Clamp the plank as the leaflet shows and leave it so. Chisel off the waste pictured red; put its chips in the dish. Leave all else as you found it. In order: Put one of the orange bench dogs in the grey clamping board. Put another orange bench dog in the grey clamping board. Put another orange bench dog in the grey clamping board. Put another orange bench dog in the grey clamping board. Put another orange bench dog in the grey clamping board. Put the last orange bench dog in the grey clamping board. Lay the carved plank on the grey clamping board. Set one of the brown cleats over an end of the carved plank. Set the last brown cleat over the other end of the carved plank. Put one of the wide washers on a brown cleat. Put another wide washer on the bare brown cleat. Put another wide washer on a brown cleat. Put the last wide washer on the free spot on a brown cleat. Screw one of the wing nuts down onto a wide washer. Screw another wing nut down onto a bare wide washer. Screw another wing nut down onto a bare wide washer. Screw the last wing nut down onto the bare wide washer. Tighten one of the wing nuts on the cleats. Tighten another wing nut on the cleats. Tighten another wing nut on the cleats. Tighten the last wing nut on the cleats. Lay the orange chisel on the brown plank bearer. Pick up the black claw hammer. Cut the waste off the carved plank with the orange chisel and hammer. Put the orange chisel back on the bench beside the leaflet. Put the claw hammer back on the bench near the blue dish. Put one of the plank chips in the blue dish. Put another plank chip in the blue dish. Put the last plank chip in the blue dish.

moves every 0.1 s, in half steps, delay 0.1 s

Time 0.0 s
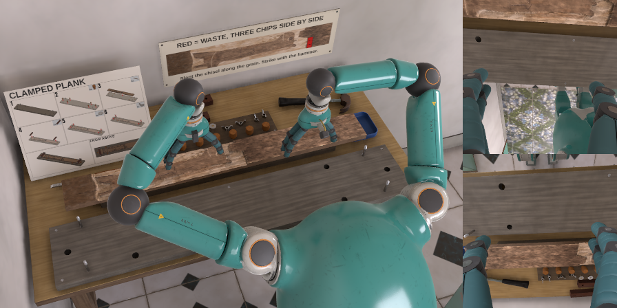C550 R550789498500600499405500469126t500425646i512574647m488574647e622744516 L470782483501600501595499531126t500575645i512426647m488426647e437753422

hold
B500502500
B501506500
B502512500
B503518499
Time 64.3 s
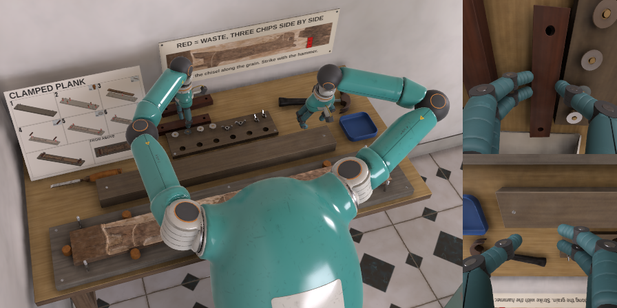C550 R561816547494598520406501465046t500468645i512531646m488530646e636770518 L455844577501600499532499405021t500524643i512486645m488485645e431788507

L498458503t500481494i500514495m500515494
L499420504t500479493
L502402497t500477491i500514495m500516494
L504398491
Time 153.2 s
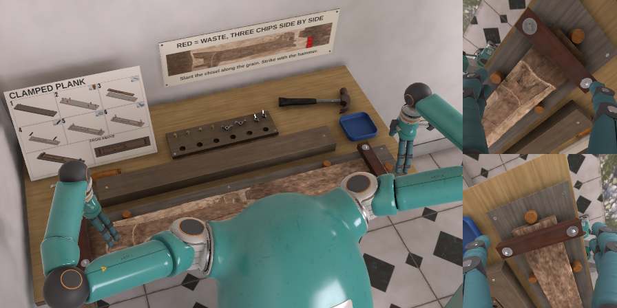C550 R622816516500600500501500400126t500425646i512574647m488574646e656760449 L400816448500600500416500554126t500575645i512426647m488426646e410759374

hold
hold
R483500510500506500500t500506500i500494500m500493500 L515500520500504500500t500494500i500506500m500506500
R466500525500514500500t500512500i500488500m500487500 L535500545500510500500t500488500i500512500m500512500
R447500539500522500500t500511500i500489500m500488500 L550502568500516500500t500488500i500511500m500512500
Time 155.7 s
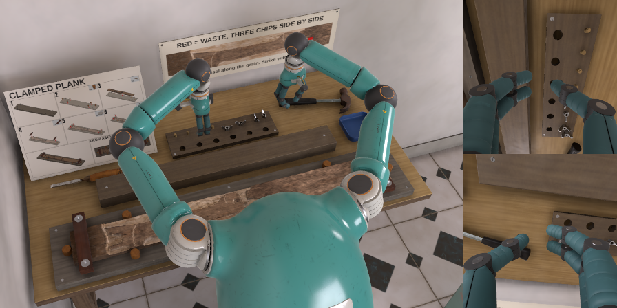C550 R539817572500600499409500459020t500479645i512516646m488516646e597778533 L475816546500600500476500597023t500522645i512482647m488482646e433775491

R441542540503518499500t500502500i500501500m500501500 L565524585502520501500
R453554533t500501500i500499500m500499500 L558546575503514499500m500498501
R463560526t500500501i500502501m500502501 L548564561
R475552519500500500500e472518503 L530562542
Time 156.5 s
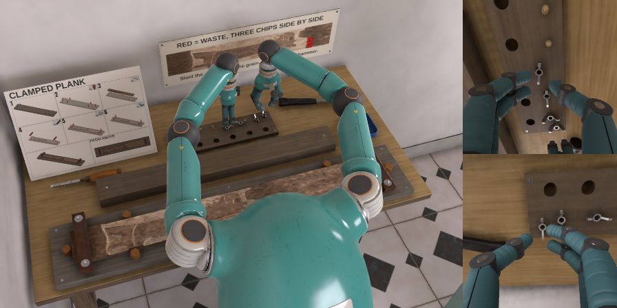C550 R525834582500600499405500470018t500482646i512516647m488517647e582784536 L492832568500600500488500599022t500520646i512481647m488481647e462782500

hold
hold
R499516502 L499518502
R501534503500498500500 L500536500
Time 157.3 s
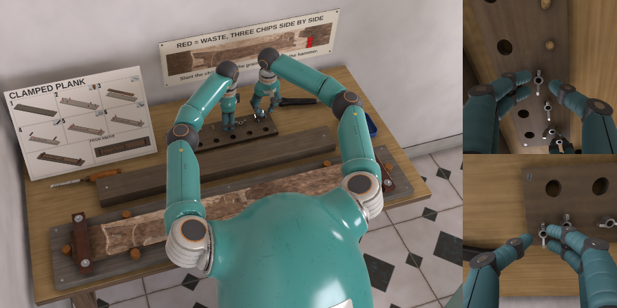C550 R525843583500600500405500469018t500482646i512516647m488517647e583789536 L492842568500600500489500599022t500520646i512481647m488481647e460787500

R500514500 L500514500
hold
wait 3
R500502500 L500502500
L500504500
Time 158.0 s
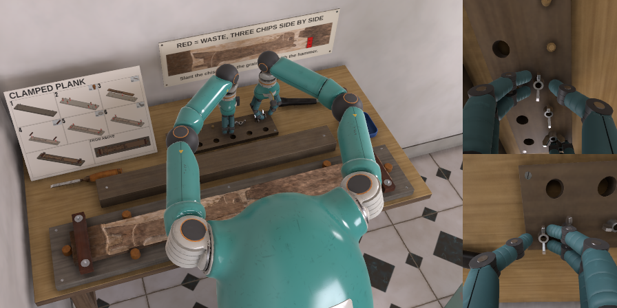C550 R525845582500600500405500469018t500482646i512516647m488517647e583790536 L492843568500600500489500599022t500520645i512481647m488481647e460788500

R500504500t500504500i500496500m500495500 Lt500496500i500504500m500504500
Rt500505500i500495500m500494500 Lt500495500i500505500m500505500
Rt500505500i500495500 Lt500495500m500505500
Rt500505500i500495500m500494500 Lt500495500i500505500m500505500
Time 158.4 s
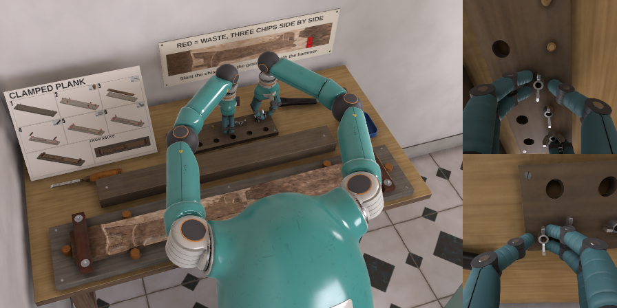C550 R525845582500600500405500469011t500486646i512513647m488513647e583790536 L492843568500600500489500599017t500518646i512485647m488484647e460788500

Rt500505500i500495500m500494500 Lt500494500i500505500m500505500
Rt500501500i500495500m500497500 Lt500494500i500505500m500505500
Rt500504498i500498499m500497498 Lt500494500i500505500m500505500
R502504501t500509496i500495497m500494497 Li500505500m500506500
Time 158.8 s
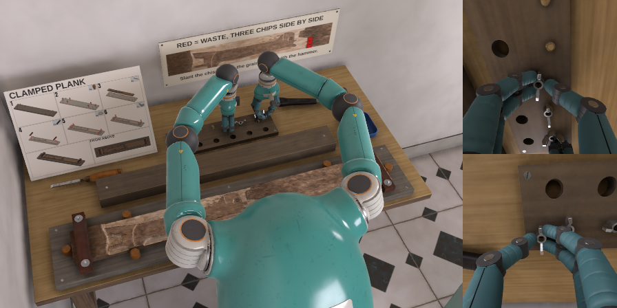C550 R525845582500600500405500469006t500487646i512510647m488511648e583790536 L492843568500600501489499599007t500513646i512489647m488489647e460788500

Rt500513494i500493496m500491496 Lt500496498i500502499m500502499
Ri500492496m500490496 L499504497t500491496i500505497m500505497
Rt500512495i500491497 Lt500487494i500508496m500508496
L500502500t500487494i500509496m500509496
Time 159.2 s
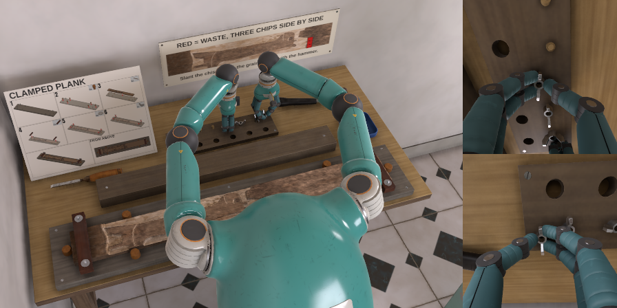C550 R525845582500600500405500469004t500489645i512510646m488510647e583790536 L492843568500600500489500599005t500512646i512491647m488490647e460788500

hold
Ri500491496 Lm500510496
hold
hold
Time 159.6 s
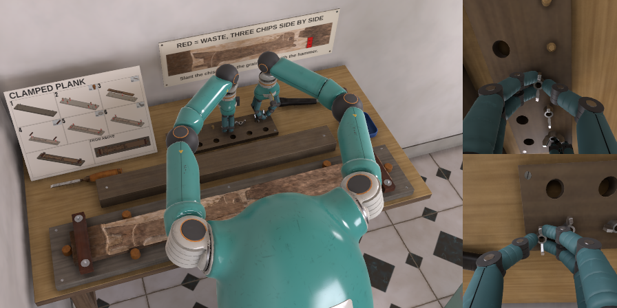C550 R525845582500600500405500469004t500489645i512510647m488510647e583790536 L492843568500600500489500599004t500511645i512491646m488490647e460788500

R500496500 L500494500
R500488500 L500486500
R500480500 L500480500
R498474499 L500476500
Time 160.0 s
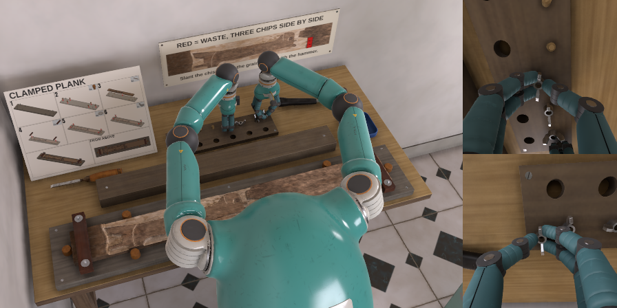C550 R525844582500600500405500469004t500489645i512509646m488510647e583789536 L492842568500600500489500599004t500511645i512491646m488490647e460787500

R498468499 L500468500
R500466500 L500466500
R502478501 L499478502
R500492500
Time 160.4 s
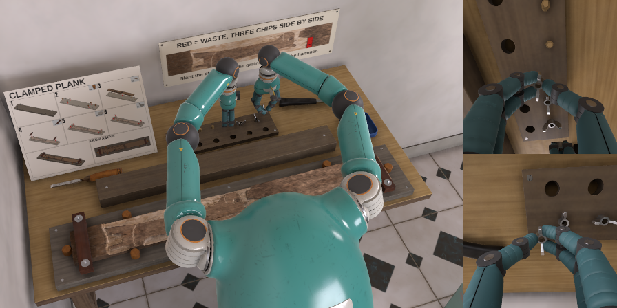C550 R525837582500600500405500469004t500489645i512509646m488510647e582787536 L492835568500600500489500599004t500511645i512491646m488490647e461784500

L500500500
hold
R500496500 L501496498
R500484500 L498476496
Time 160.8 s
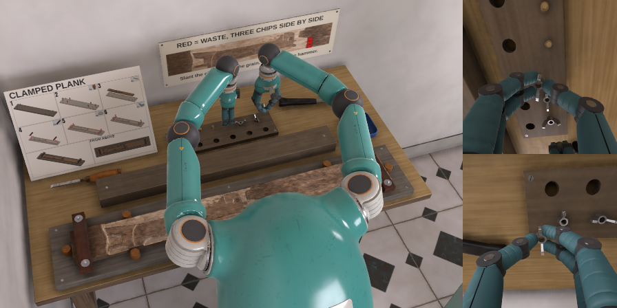C550 R525837582500600500405500469004t500489645i512509646m488510647e582786536 L492835568500600500489500599004t500511645i512491646m488490647e461784500

R500470500 L496452492
R501456498 L487430479
R502444497 L476422467
R510438492 L453440451
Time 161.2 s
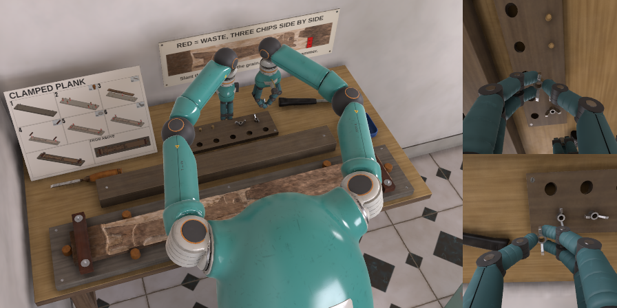C550 R525828582500600500405500469004t500489645i512509646m488510647e581782535 L489821564500600500489500599004t500511645i512491646m488490647e455777499

R525438485e525466495 L436466435
R540452476e552472492 L424488427
R552470470 L424496427
R562488465 L421502427
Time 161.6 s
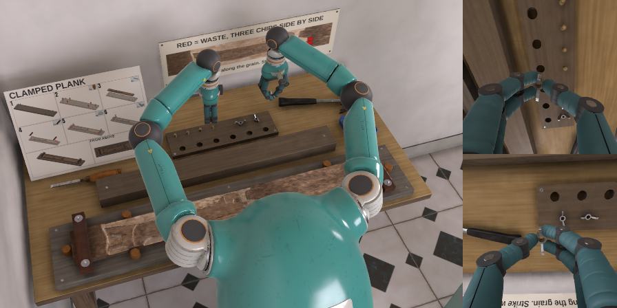C550 R533817578500600500405500469004t500489645i512509646m488510647e591777534 L474816549500600501489499599004t500511645i512491646m488490647e431776490

R564496463500498500500 L423500428
R564500463 L421502427
R564500463 L423500428498498499500
R564500463 L423500428
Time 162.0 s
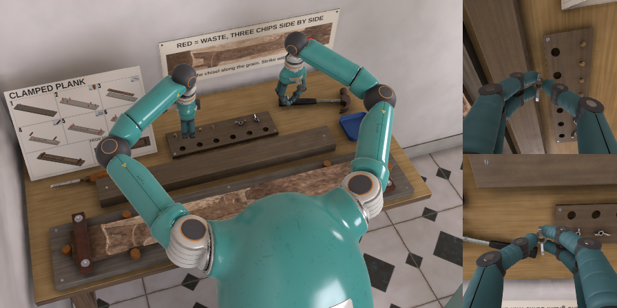C550 R547817570500600501405500468004t500489645i512509646m488510647e608777530 L457817533500600501488499599004t500511645i512491646m488490647e412777476

R562500465497498501500 L423500428
R562500465 L423500428
R565502464 L423500428
R565500464500498500500 L424500427
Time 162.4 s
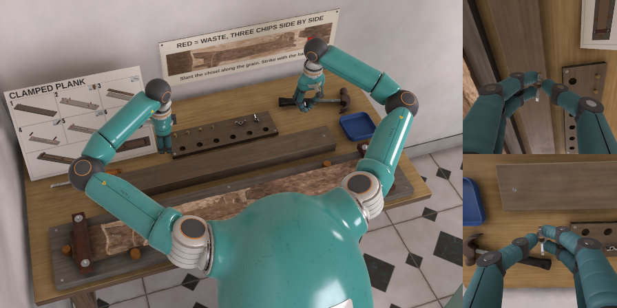C550 R561817562500600500406500467004t500489645i512509646m488510647e622777523 L440817518501600501488500599004t500511645i512491646m488490647e399776457

R564500463 L423500428
R564500463 L423500428
R564500463 L423500428
R564500463 L423500428499498502500
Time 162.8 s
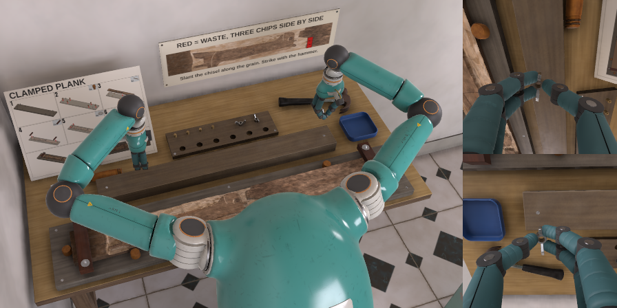C550 R575817554500600501406500466004t500489645i512509646m488510647e635775513 L423817502501600501488500599004t500511645i512491646m488490647e391774436

R564500463 L423498428
R564500463500498500500 L423498428
R565502464 L423500428
R565510464 L423500428
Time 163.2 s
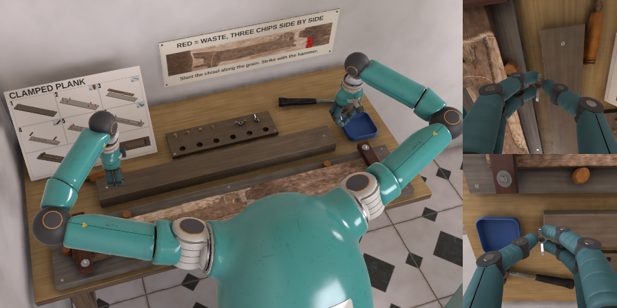C550 R589817546500600501406500465004t500489645i512509646m488510647e646770498 L406817486500600501487499599004t500511645i512491646m488490647e391768413

R560516466 L423504428
R552522470 L428514432498500499500e523476426
R543524476 L435524439e520486441
R530524484 L449528454e516492458
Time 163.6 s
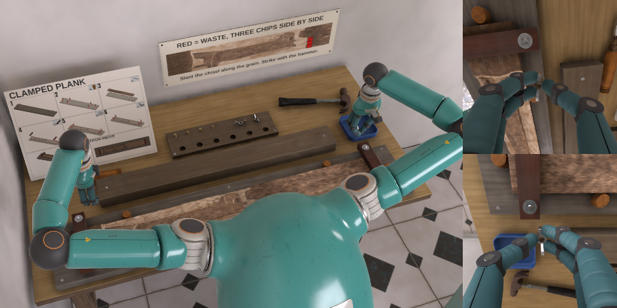C550 R600821539500600501406500465004t500489645i512509646m488510647e652765484 L391820472501600500487500599004t500511645i512491646m488490647e396763397

R520518489 L466524468
R511510495 L482514483
hold
L500502500
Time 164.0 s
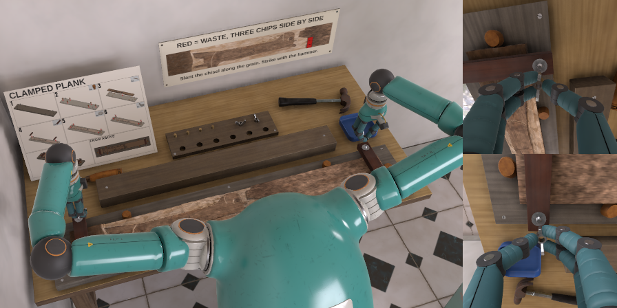C550 R603824538500600500406500465004t500489645i512509646m488510647e652763481 L386823467500600500487500599004t500511645i512491646m488490647e398762393

hold
R500502500
R504506493500498500500 L494506501
R506512487 L487512501
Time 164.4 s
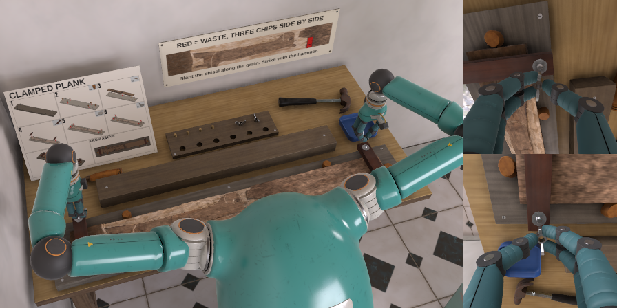C550 R603824538500600500406500465004t500489645i512509646m488510647e652763481 L386824467500600500487500599004t500511645i512491646m488490647e398762393

R507514486 L486516500
R507514486 L486516500t500489496i500510496
R507512490 L491514499
R503512495 L497510501
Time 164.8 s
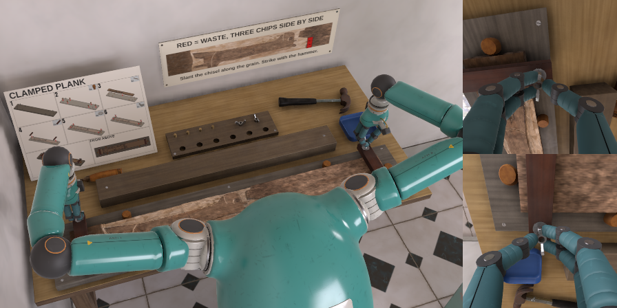C550 R605827535500600500406500465004t500489645i512509646m488510647e653762477 L383827467500600500487500599004t500512646i512491646m488490647e397762394

R500510500 L500508500
R500508500 L500508500
R500506500
L500504500
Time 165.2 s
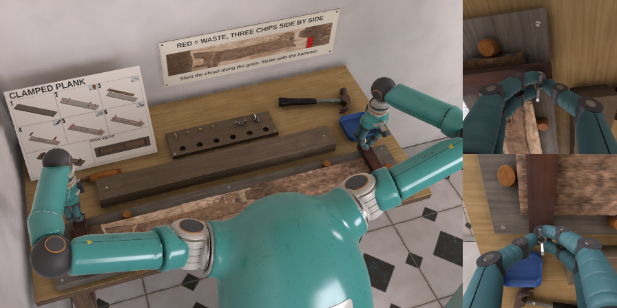C550 R605829535500600500406500465004t500489645i512509646m488510647e653762478 L383828467500600500487500599004t500512646i512492646m488490647e397762394

hold
hold
R500500500500520500500 L500504500500520500500t500488495i500507497
R500500500500556500500 L501502498500554500500
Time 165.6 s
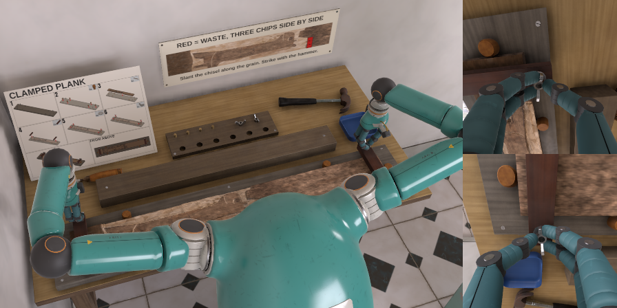C550 R605829535500600500405500470004t500489645i512509646m488510647e653762478 L383828468500600500492500600004t500512646i512492646m488490647e397762394

R500502500500580500500 L501502498500578500500
R500502500502586501500 L503502499498588499500
R498502499502586501500 L503502499498588499500
R500502500500588500500i500493497m500488495 L503502499501588498500
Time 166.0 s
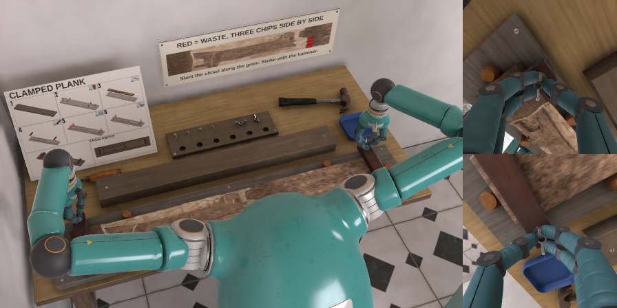C550 R605830534500600501405500530004t500489645i512509646m488511647e653761477 L383828467500600500551500586004t500511646i512491646m488490647e397762394

R500504500500590500500t500510496i500495498m500489496 L503502499501588498500
R500504500502588501500t500508496i500496498m500491496 L503500499498586499500t500489495i500511495
R500504500502588501500t500509496i500495498m500490496 L501500498498588499500
R500504500499586502500t500511496i500494498m500489496 L501502498500588500500
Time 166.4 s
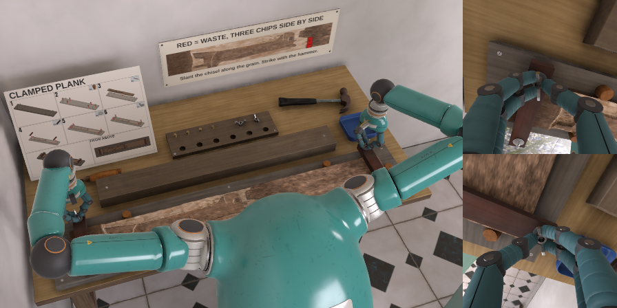C550 R604830534500600501444500583004t500489645i512509646m488511647e652760477 L383829467500600500593500537004t500511646i512489647m488491647e398762394

R500502500499586502500t500512495m500489496 L501502498500588500500t500491496i500510496m500508496
R500502500500588500500 L500502500498588499500t500493497m500507497
R500504500500584500500m500488495 L500504500498582499500t500491496m500508496
R502504501500552500500 L500502500500552500500t500490495i500511495m500509496
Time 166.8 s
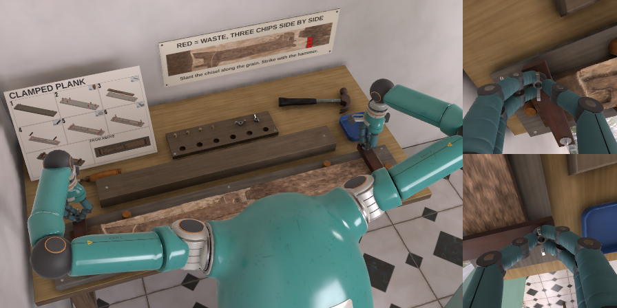C550 R604830534500600500504500600004t500489645i512509646m488511647e652759477 L383829467500600500597500474004t500511646i512490646m488491646e398762394

R502502501500520500500 Lt500489495i500511496
hold
L500502500500500500500
hold
hold
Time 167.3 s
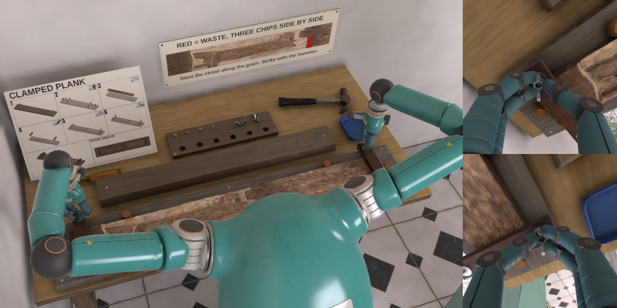C550 R604830534500600500513500599004t500489645i512509646m488511647e652759477 L383829467500600500594500466004t500511645i512490646m488491646e398762394

Rt500509496i500495498m500491496 Lt500492497i500508497m500507498
R501502503t500503499i500498499m500497499 Lt500497499i500503499m500502499
R498502503t500499500i500501500m500501500 L497502498t500501500i500499500m500499500
R493502503500498500500t500498500i500503500m500502500 L495500494500498500500t500502500i500498500m500498500
R488502507500494500500t500497500i500504500m500504500 L491500489500490500500t500503500i500497500m500497500
R485500512500492500500t500497500i500505500m500505500 L485500487500482500500t500504500i500496500m500495500
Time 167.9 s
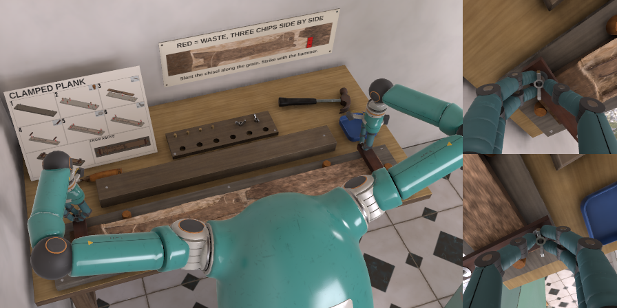C550 R603830535500600500511500599009t500486646i512511646m488513647e652760479 L382829465500600500595500468009t500514646i512487647m488489646e398761393

R486498517500490500500t500488499i500512500m500512499 L479500488500478500500t500512500i500488500m500487500
R487498523500490500500t500486499i500514500m500512500 L475498490500478500500t500512500i500487500m500486500
R491500528500490500500t500488499 L470500494500478500500i500490500
R495500533500490500500t500495500 L466500501500478500500
